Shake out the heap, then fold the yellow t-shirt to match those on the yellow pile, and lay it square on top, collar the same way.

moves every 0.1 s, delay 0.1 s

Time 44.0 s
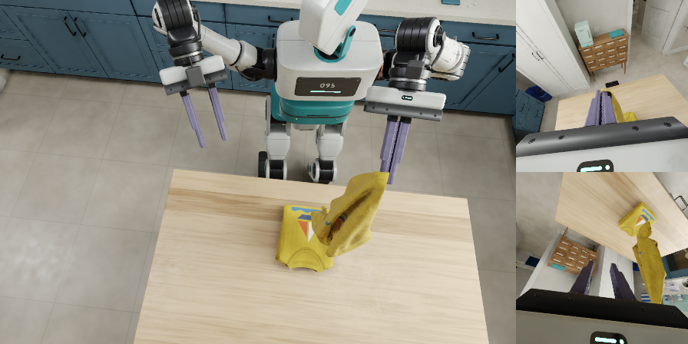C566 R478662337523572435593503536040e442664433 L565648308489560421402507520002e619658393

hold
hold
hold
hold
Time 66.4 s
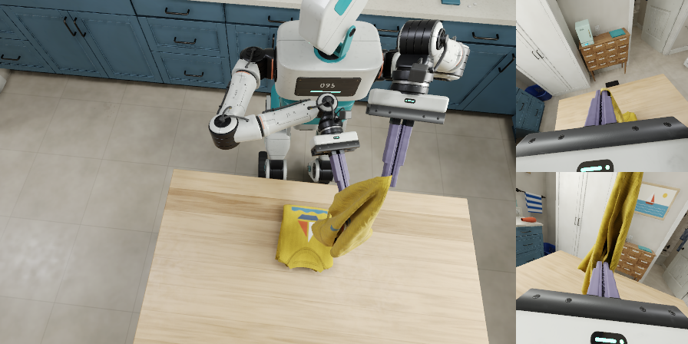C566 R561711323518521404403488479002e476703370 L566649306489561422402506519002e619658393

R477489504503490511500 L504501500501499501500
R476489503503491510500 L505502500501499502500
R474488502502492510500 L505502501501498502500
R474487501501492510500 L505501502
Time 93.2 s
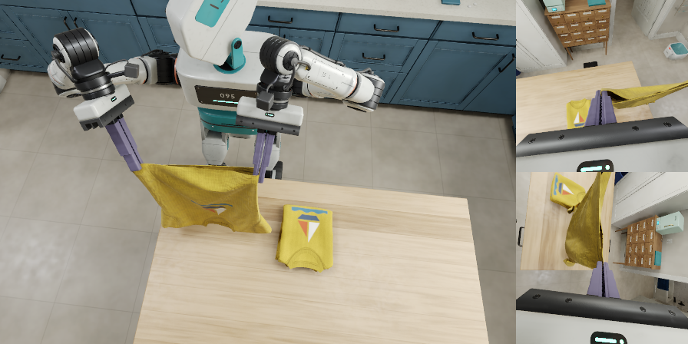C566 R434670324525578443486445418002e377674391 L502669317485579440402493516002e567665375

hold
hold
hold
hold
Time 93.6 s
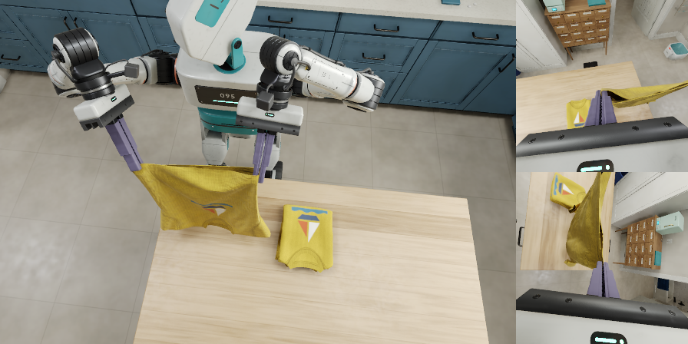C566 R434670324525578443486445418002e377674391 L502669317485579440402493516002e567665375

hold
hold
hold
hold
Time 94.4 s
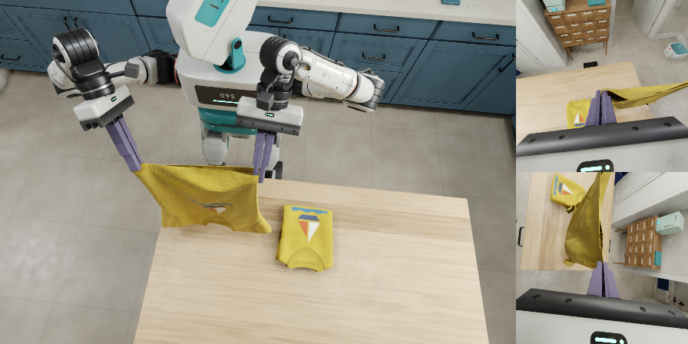C566 R434670324525578443486445418002e377674391 L502669317485579440402493516002e567665375

hold
hold
hold
hold
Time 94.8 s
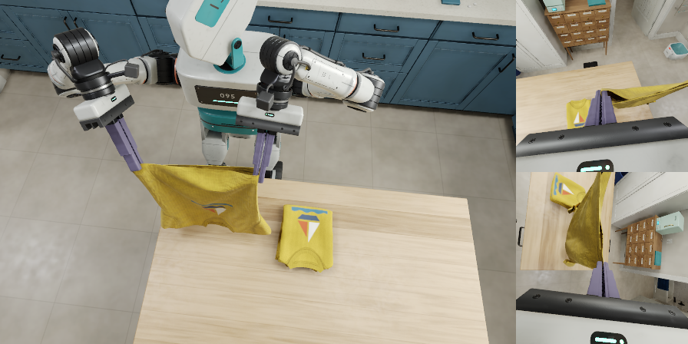C566 R434670324525578443486445418002e377674391 L502669317485579440402493516002e567665375

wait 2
R500500501 L500500501
R501500506501500500500 L501500506
R501500512 L502500512501500501500e506496507
R502499519502500499500e494496509 L502500519502500501500e509494512
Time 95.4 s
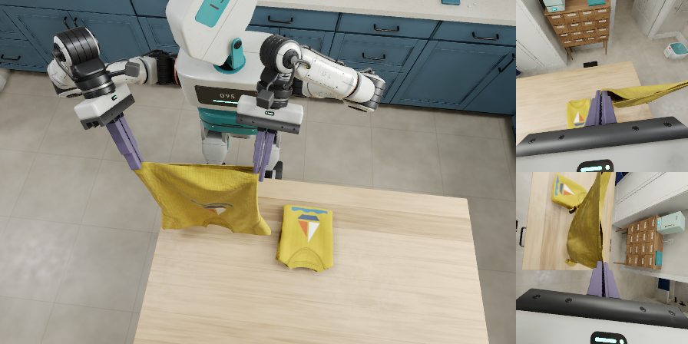C566 R434670326525579444486446417002e377674391 L502670319485579440402493516002e568665375

R503499524502499499500e492494514 L502500524503501502500e510495512
R503500526502499499500e493495513 L503500526504501502500e512496512
R504500526503499499500e494497510 L503500526504501502500e512495514
R503500526503499499500e494496511 L503501525503501503500e512497512
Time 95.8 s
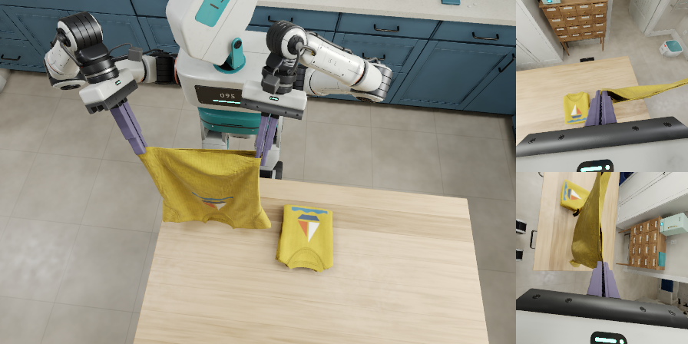C566 R435670336526580446485448416002e374672396 L504670329482581444402489517002e572663380

R503500526503499499500e494495514 L503501526503501503500
R503501526504499499500e494496513 L503500526504501503500
R503501526504499499500 L503500526504502503500
R503501526503499498500 L503501526504502503500
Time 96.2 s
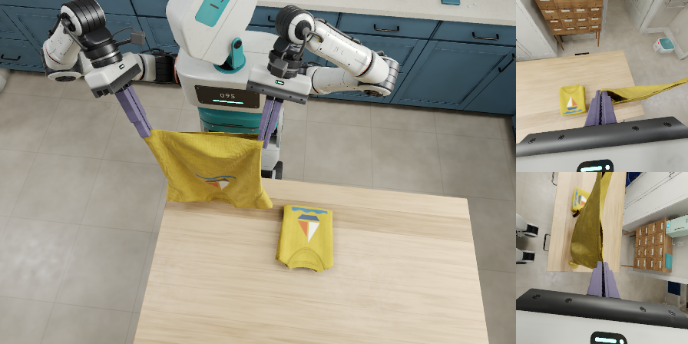C566 R436670347528582450486452414002e371670401 L505670341477582448403484518002e577662384

R503501526504499498500 L503501526505501503500
R503501526505499498500e496497511 L503502526506502504500
R503503524505499498500e495495515 L503503525506502505500
R502508515504499500500e496499509 L502509515506502503500
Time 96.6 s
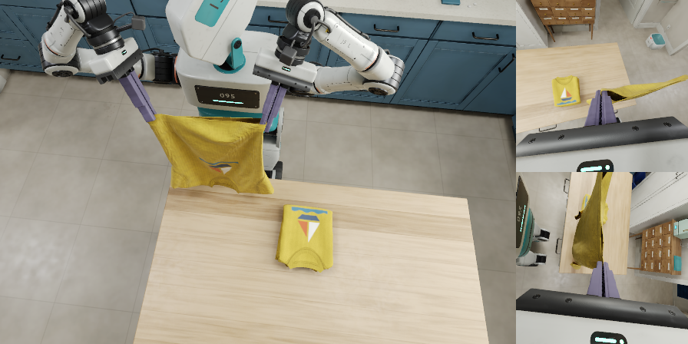C566 R437670359531584455485457411002e369670405 L506671352470584454405477519002e581664387

R501515504504499501500e497504501 L500515504505501501500
R499521495503500502500 L499521494503500499500
R498523491501500502500 L499523491501500498500
R499523490500500503500 L499523490500500498500
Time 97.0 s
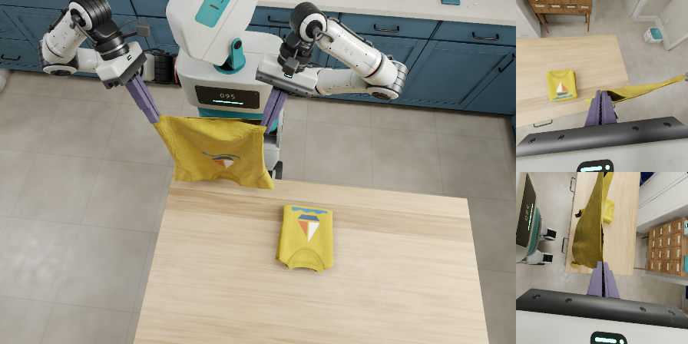C566 R438678360530586459487461409002e367671407 L506678353469586460405475519002e584667386

R499522489500501503500 L499522488500499498500e504506496
R498521486501501503500 L499521486500499497500
R498520484501500503500 L498519485500499497500
R498519483501500502500 L498519483501500497500
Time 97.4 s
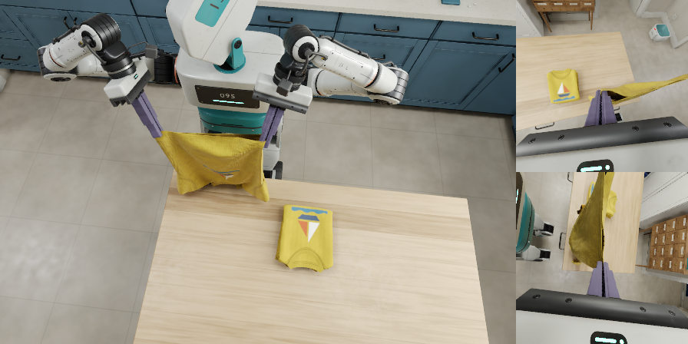C566 R437686355526587459487461409002e365674404 L506686349473587459404478518002e585670383

R498518482500501502500 L498518481500500498500
R498517482500501502500 L498517481500499498500
R498517482500500502500 L499517482500499498500
R497517482500500502500 L498517482500500498500
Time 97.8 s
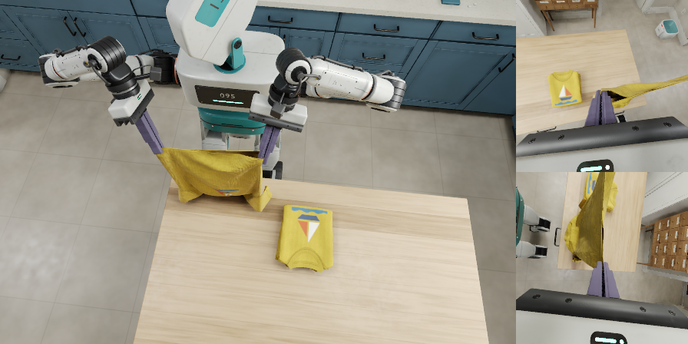C566 R436695347522589460488461409002e365678401 L505695340477589460403482517002e584673379

R498517481500500502500e501503495 L498517481500500498500
R498517481501500502500 L498516481500499498500
R498516482500501502500 L498516482500499498500
R497517482500501502500 L498518482e497504495
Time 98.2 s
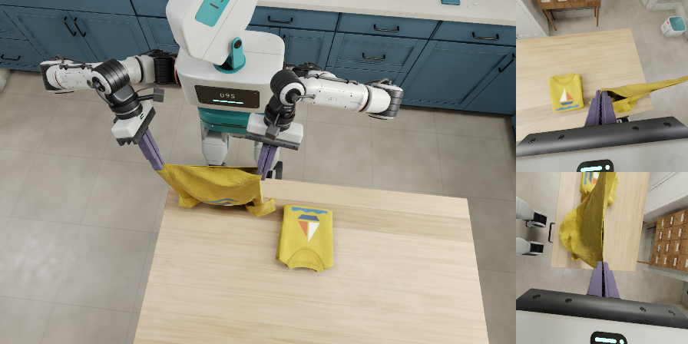C566 R435702339520590460489462408002e365680398 L504702332479589460403485516002e583675376

R498518483500500502500 L498518482500500498500
R498518483500500502500 L499517483
R498517482500501502500 L498518482500499499500
R498518482500501502500 L498518482500499499500
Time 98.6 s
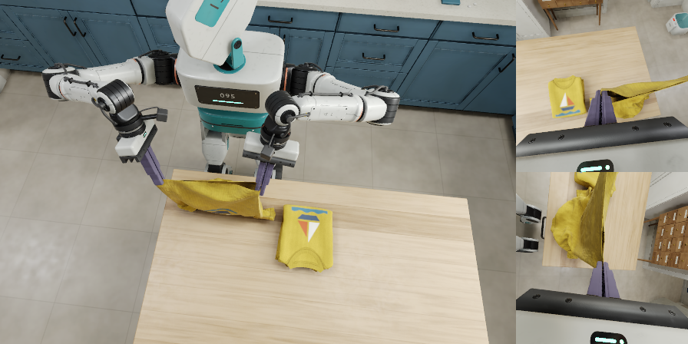C566 R434711331517590460490462408002e366683394 L503711324482590461402488516002e581678373

R498518483500500503500 L498518483500500498500
R498518483500500502500 L498518483
R498518483500501502500 L498518483500499499500
R497518483500501502500 L498517482500499499500
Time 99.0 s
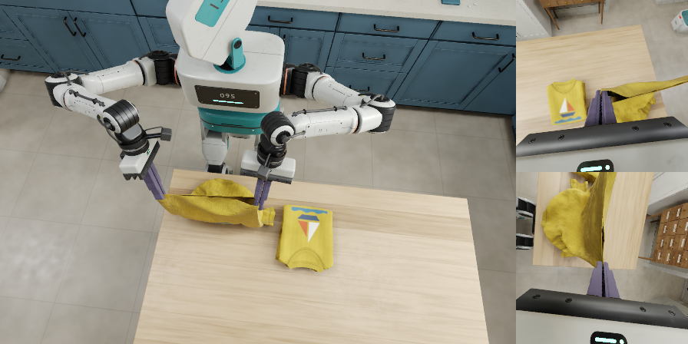C566 R434719323513591461491462408002e368685390 L502719316485591461402490516002e579681369

R498518483499500502500 L499518482499500498500
R498519483500500502500 L499518483499500498500
R498518483500500502500 L498518483
R498518482500501502500 L498518483500499499500
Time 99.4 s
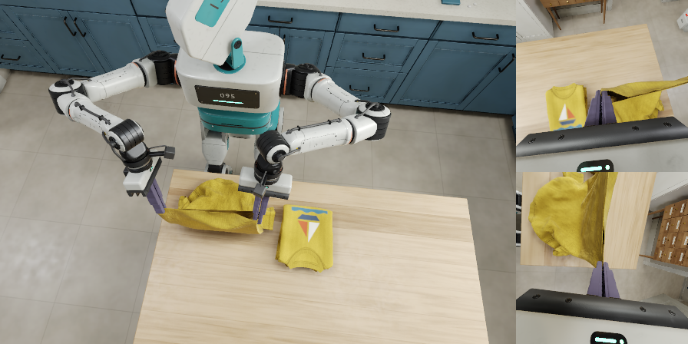C566 R433727315510591461491461408002e370689386 L502727308487591460401492515002e577684365

R498518483500501502500 L498518483500499499500
R498518483499500502500 L498518483500500498500
R498518483499500502500 L498518483
R498519483 L498519483
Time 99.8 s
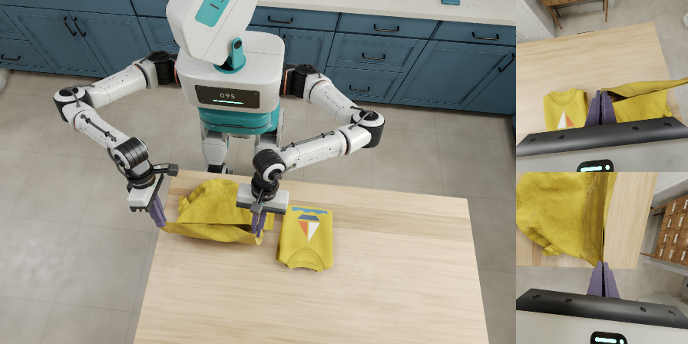C566 R432735307507591460492461408002e372692383 L501735300489591461401495515002e574688362

R498519483499500501500 L499519483499500500500
R498518483499500501500 L498518483
R498518483499500501500 L498518483499499499500
R498519483 L498518483
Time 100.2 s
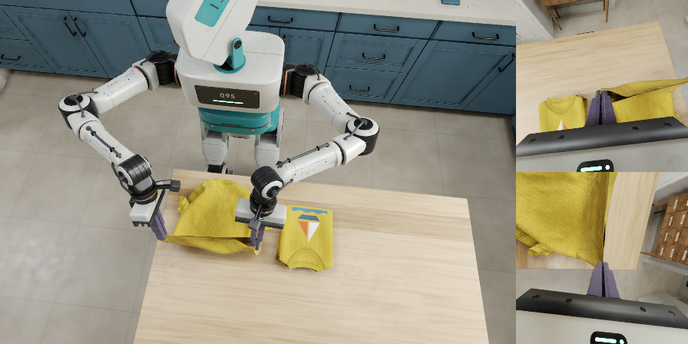C566 R431743300505591460492460409002e375696379 L500744293489591460401495515002e571692359

R498519484499501501500 L498519484499500499500
R498518484 L499519483
R498518483499500501500e506507494 L499519483499500500500
R497519483499500501500e507505494 L498519483498500500500
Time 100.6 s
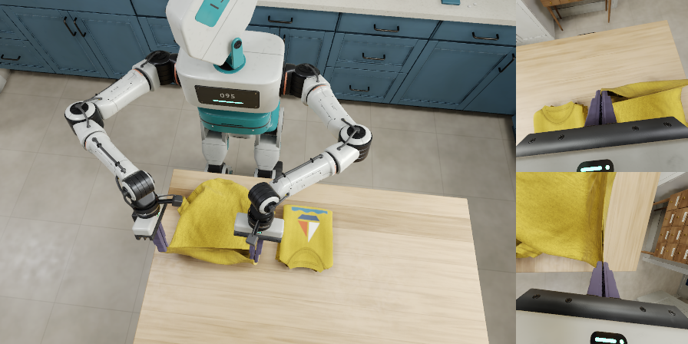C566 R431751293504591459492459409002e377700376 L500751286491591460401496514002e568696356

R498519483499500501500 L498518483
R498518483499500501500 L498518483499499499500
R498518483499500501500 L498518483e489507495
R498518483 L498518483499500499500e490507496
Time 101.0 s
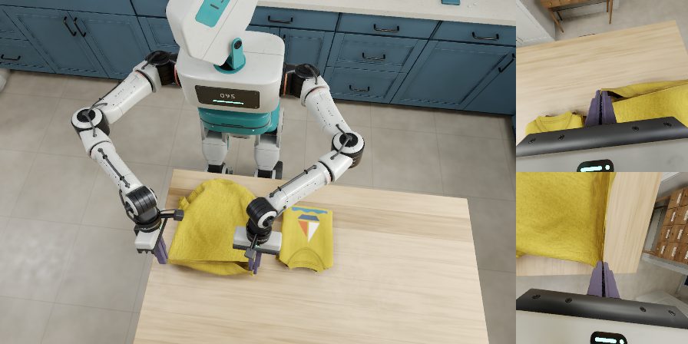C566 R430760285503591458493458409002e381703373 L499760278492590458401497514002e564701353

R498518483498500501500 L498518482498500500500e489508495
R498518482 L498519482498500500500
R498518482498500500500 L498517482498500500500
R498518482498500500500 L498517482498500500500
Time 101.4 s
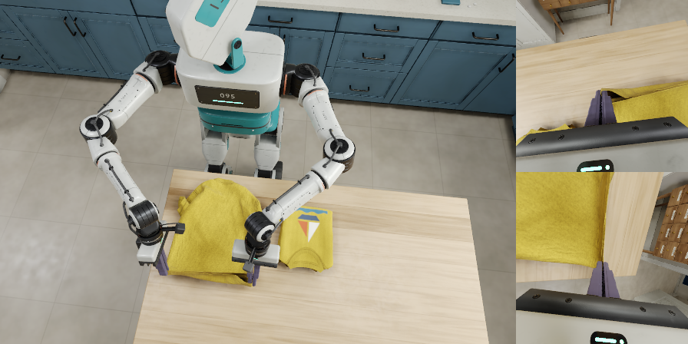C566 R429768277502590456493456410002e385708369 L498769270492590456401498514002e559705351

R498518482498500500500 L498517482498500501500
R498517482498500500500 L499518482498500501500
R498517482497500500500 L499517482497500500500
R498517481 L498517481497500500500
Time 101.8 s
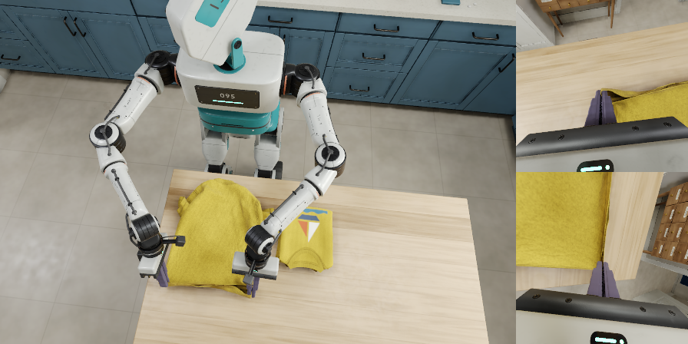C566 R428776269502589454493454411002e390713367 L498776262491588454401497514002e554710349

R498516482497500500500 L498516482
R498513485 L498513485498500501500
R498508489 L498508489
R500504495499500500500 L500504494498499500500
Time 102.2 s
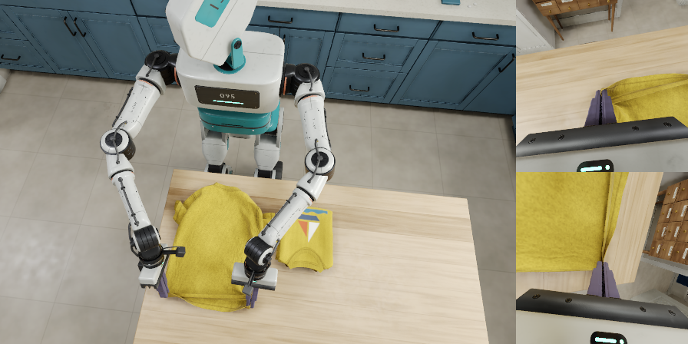C566 R427783262502587451493452413002e396718364 L497783255491587452401497514002e547716348

hold
R499500500
L500500500
hold
